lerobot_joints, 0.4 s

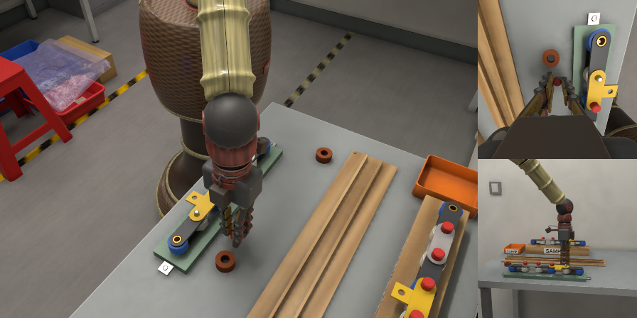R joints 63 41 28 67 0 43 38, 346 -617 823, 0 0 -100, -98 19 0, 17. Torso joints 236. Base. Camera 531 -1027 1481, -27 64 -72, 93 37 -1
{"j1.pos": 62.8, "j2.pos": 41.3, "j3.pos": 28.0, "j4.pos": 67.0, "j5.pos": -0.3, "j6.pos": 43.3, "j7.pos": 38.4, "grip.pos": 13, "t1.pos": 235.9, "forward.pos": 0.0, "left.pos": 0.0, "turn_left.pos": 0.0}

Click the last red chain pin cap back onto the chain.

{"j1.pos": 66.8, "j2.pos": 34.0, "j3.pos": 28.6, "j4.pos": 72.4, "j5.pos": -0.2, "j6.pos": 44.7, "j7.pos": 34.3, "grip.pos": 6, "t1.pos": 235.9, "forward.pos": 0.0, "left.pos": 0.0, "turn_left.pos": 0.0}
